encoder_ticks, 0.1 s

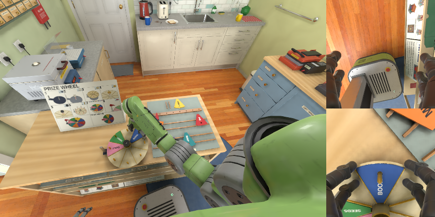R joints -23 -3 56 50 134 131 -60, 494 10 906, -2 1 -100, -81 -59 1, 78, tips 18 -47 147, 18 47 147, -18 47 147, -18 -47 147. L joints 69 -14 -9 105 151 96 -115, 164 427 685, 0 0 -100, 95 -30 0, 126, tips 18 74 147, 18 -74 147, -18 -74 147, -18 74 147. Torso joints 769. Base. Head -20 52. Camera 103 10 1612, 58 -23 -79, -34 -94 2
1783,2017,2689,2620,3577,3539,1366,78,18,-47,147,18,47,147,-18,47,147,-18,-47,147,2829,1890,1944,3238,3763,3142,734,126,18,74,147,18,-74,147,-18,-74,147,-18,74,147,769,0,0,2048,1821,2641

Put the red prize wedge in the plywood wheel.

1793,1993,2755,2614,3534,3603,1317,80,18,-48,147,18,48,147,-18,48,147,-18,-48,147,2829,1890,1944,3238,3763,3142,734,126,18,74,147,18,-74,147,-18,-74,147,-18,74,147,769,0,0,2048,1821,2641
